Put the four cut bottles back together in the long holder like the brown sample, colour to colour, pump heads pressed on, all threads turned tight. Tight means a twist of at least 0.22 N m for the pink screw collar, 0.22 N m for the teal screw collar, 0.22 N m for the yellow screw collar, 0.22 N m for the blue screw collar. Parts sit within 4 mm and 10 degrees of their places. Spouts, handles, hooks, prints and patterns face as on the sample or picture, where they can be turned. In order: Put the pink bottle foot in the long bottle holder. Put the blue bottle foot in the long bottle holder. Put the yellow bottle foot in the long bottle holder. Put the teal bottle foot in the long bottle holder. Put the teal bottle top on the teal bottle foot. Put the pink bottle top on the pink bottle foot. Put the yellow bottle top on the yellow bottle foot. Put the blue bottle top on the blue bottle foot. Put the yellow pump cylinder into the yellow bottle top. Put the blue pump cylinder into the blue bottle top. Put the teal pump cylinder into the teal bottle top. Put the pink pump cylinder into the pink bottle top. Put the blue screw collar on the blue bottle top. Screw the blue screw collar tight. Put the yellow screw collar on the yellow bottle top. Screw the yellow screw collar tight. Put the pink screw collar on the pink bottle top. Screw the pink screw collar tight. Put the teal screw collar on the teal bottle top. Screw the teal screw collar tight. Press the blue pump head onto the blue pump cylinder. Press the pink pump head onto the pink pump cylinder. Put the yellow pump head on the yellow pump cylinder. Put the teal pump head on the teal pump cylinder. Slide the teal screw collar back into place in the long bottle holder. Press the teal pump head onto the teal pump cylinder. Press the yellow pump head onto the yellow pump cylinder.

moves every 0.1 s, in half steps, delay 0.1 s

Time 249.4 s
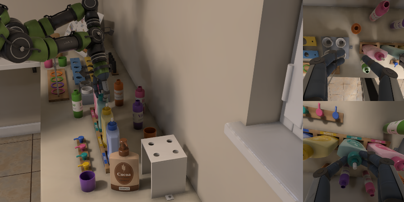C527 R453658581499600502456498590025t500479645i512521646m488522647e390587530 L444638637510599504521501402041t500530646i512471647m488471647e360599610

R497496497500524500500
hold
hold
R499498497
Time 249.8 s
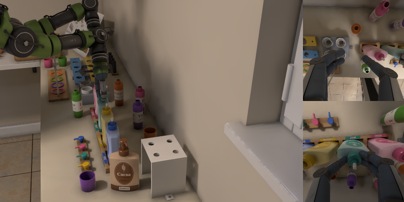C527 R453658581499600502471498596026t500479645i512521646m488522647e393583532 L444638637510599504521501402041t500530646i512471647m488471647e360599610

R499498497500500500500
hold
Rt500508498i500494498m500493498
Rt500503499i500498499m500498499
Rt500499500i500501500m500501500
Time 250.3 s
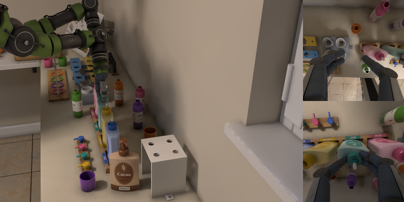C527 R453658581499600502471498596028t500478645i512522646m488523647e393583533 L444638637510599504521501402041t500530646i512471647m488471647e360599610

Rt500498500i500502500m500502500
Rt500497500i500503500m500503500
Rt500497500i500504500m500504500
Rt500497500i500502500m500502500
Rt500497500i500501500
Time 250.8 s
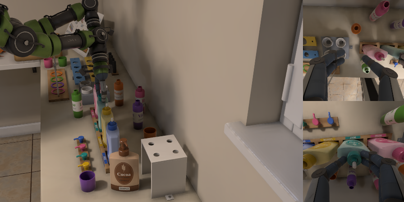C527 R453658581499600502471498596035t500474645i512526646m488527647e393583533 L444638637510599504521501402041t500530646i512471647m488471647e360599610

R497498497500496500500
R499498497500478500500i500501500
R499498497500454500500
R499498497502424501500
R497498497502402501500
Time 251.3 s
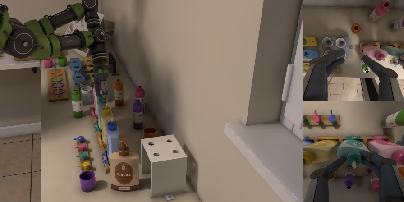C527 R453658581499600501461498592037t500473645i512526646m488527647e392584531 L444638637510599504521501402041t500530646i512471647m488471647e360599610

R497498497500388500500
R500498496501382498500
R500498496501380498500
R500498496501380498500
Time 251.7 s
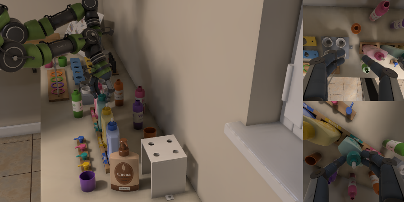C527 R453658582497600501415497552037t500473645i512526646m488527647e384594524 L443638637510599504521501402041t500530646i512471647m488471647e360599610

R499498497501380498500
R499498497501384498500
R499498497501398498500
R501498498501418498500
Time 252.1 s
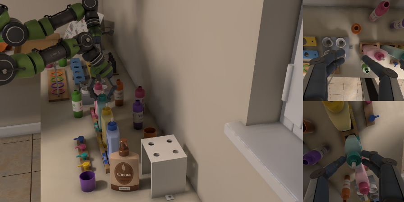C527 R453658582497600499403497476037t500473645i512526646m488527647e378601513 L444638637510599504521501402041t500530646i512471647m488471647e360599610

R501498498503450499500
hold
R497500497500492500500
R497498497500498500500
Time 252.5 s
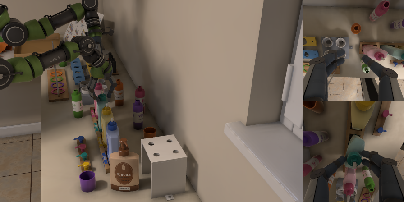C527 R453658582498600499414498450037t500473645i512526646m488527647e378602511 L444638637510599504521501402041t500530646i512471647m488471647e360599610

hold
Rt500504500i500497500m500496500
Rt500505500i500496500m500495500
Rt500505500i500496500m500495500
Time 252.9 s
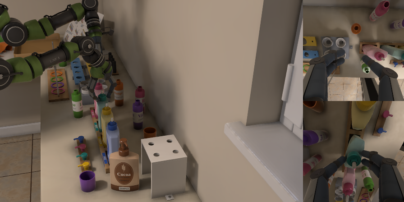C527 R453658582498600499414498449033t500475645i512525646m488525647e378602511 L444638637510599504521501402041t500530646i512471647m488471647e360599610

Rt500505500i500496500m500495500
Rt500499500i500496500m500499500
R499500497t500499500i500496501
Rt500504499i500499500m500497499
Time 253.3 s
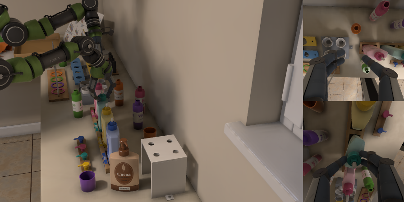C527 R453658582498600499414498449029t500476646i512521647m488522647e378602511 L444638637510599504521501402041t500530646i512471647m488471647e360599610

Rt500509498i500498499m500494499
Rt500510497i500497498m500493498
Ri500495498
Rm500492498
hold
R499498497500504500500t500508498i500494499
R497498497500522500500
R497498497500546500500t500509497i500494498
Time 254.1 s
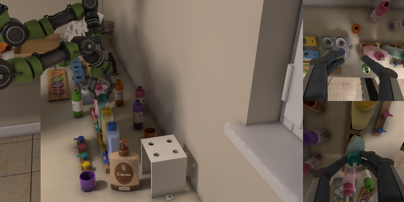C527 R453658582498600499414498449026t500479645i512521646m488522647e378602511 L444638637510599504521501402041t500530646i512471647m488471647e360599610

R497500497500576500500i500494498m500491497
R499500497500598500500
R499500497500614500500
R499498497498618499500t500510497i500493498m500490497
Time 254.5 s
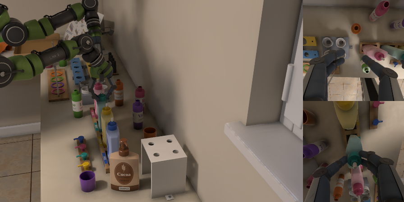C527 R453658581497600500401497484026t500479645i512521646m488522647e379601514 L443638637510599504521501402041t500530646i512471647m488471647e360599610

R499498497498620499500t500511497i500492498
R499498497498620499500
R499498497501622498500
R499498497501618498500
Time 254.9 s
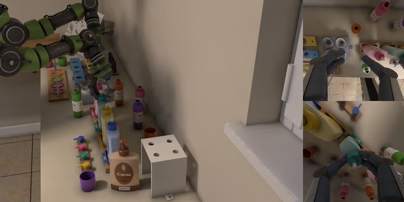C527 R453658581498600501414497551025t500479645i512521646m488522647e384594523 L444638637510599504521501402041t500530646i512471647m488471647e360599610

R500498496498602499500
R500498496498582499500
R500498496498550499500
R497498497500524500500
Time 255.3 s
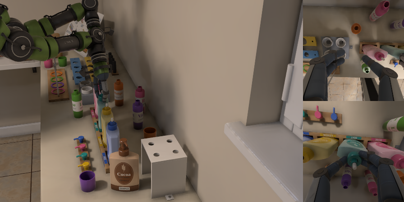C527 R453658581499600502461498592025t500479645i512521646m488522647e391585531 L444638637510599504521501402041t500530646i512471647m488471647e360599610

R497498497
hold
hold
Rt500505499i500496499m500495499
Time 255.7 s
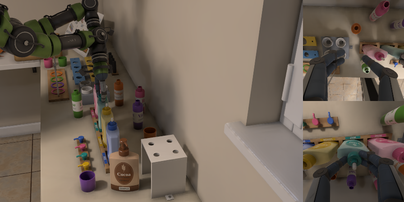C527 R453658581499600502470498595026t500478646i512521646m488522647e393583532 L443638637510599504521501402041t500530646i512471647m488471647e360599610

Rt500499500i500499500m500499500
Rt500499500i500502500m500502500
Rt500498500i500503500m500503500
Rt500497500i500504500m500504500
Rt500497500i500504500
Rt500497500i500502500
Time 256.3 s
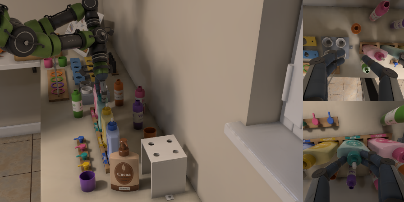C527 R453658581499600502470498595033t500475646i512524647m488525647e393583533 L444638637510599504521501402041t500530646i512471647m488471647e360599610

Ri500501500
Ri500501500
hold
R500498496500490500500
R500498496500468500500
R500498496500440500500
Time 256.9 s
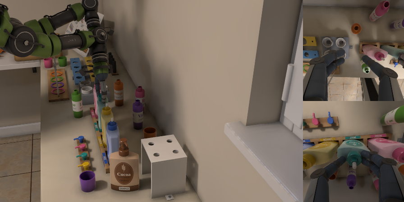C527 R453658581499600502468498595037t500473646i512526647m488527647e392584532 L444638637510599504521501402041t500530646i512471647m488471647e360599610

R499498497502412501500
R499498497500392500500
R499498497500382500500
R499498497501380498500
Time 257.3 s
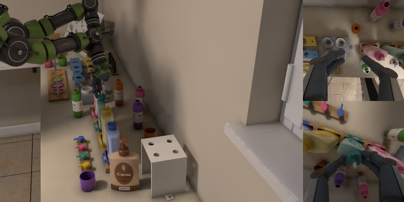C527 R453658581498600502431497573037t500473646i512526647m488527647e387590527 L444638637510599504521501402041t500530646i512471647m488471647e360599610

R499498497501380498500
R499498497501380498500
R499498497501380498500
R499498497501390498500
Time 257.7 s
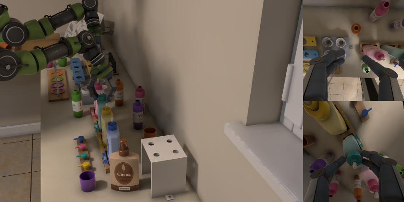C527 R453658582497600499400497501037t500473646i512526647m488527647e379600515 L444638637510599504521501402041t500530646i512471647m488471647e360599610

R499498497503408499500
R501498498503434499500
hold
R499500497500486500500
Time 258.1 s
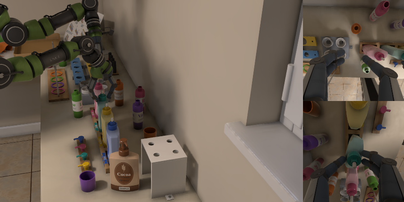C527 R453658582498600499413498452037t500473646i512526647m488527647e378602511 L444638637510599504521501402041t500530646i512471647m488471647e360599610

hold
hold
hold
Rt500506500i500495500m500494500
hold
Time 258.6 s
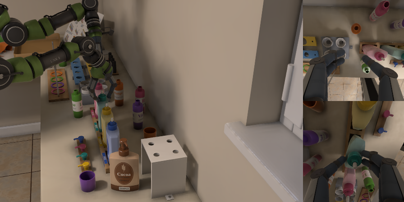C527 R453658582498600499414498449037t500473646i512526647m488527647e378602511 L444638637510599504521501402041t500530646i512471647m488471647e360599610

Rt500506500i500495500m500494500
Rt500501500i500495500m500499500
Ri500495500
Rt500513495i500491497m500489496
Rt500526489i500484494m500480493
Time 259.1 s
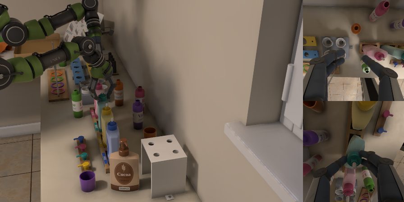C527 R453658582498600499414498449028t500477646i512521647m488523647e378602511 L443638637510599504521501402041t500530646i512471647m488471647e360599610

Rt500526488i500483493
Rt500524489m500480493
Rt500523490i500482493
hold
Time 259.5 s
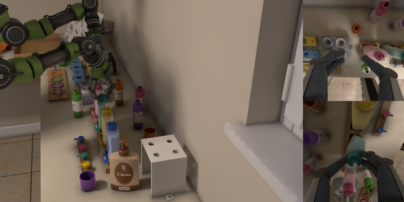C527 R453658582498600499414498449024t500480645i512521646m488522647e378602511 L444638637510599504521501402041t500530646i512471647m488471647e360599610

hold
R499498497500510500500
R499498497500528500500
R497500497500554500500
R497502497500580500500
R500502496501596498500
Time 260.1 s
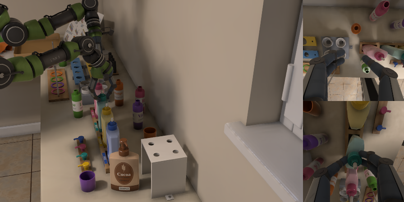C527 R453658582497600499406497466024t500480645i512520646m488522647e379601513 L444638637510599504521501402041t500530646i512471647m488471647e360599610

R500502496499604497500
R500502496499608497500t500524490i500481493m500478492
R500502496498608499500t500527487i500478491m500476490
R500500496500608500500t500529485i500476490m500474489
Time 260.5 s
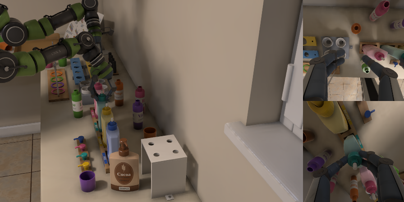C527 R453658581498600500402498518024t500480645i512520646m488521647e381598518 L443638637510599504521501402041t500530646i512471647m488471647e360599610

R497500497500608500500t500531484i500475489m500473488
R497500497500600500500
R497500497498584499500m500473489
R498498495498560499500
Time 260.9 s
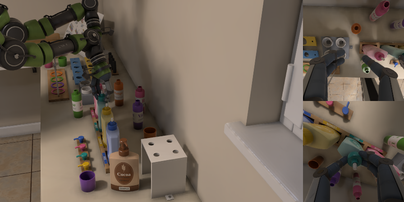C527 R453659581498600502432497573023t500480644i512520646m488521646e387591527 L444638637510599504521501402041t500530646i512471647m488471647e360599610

hold
hold
hold
hold
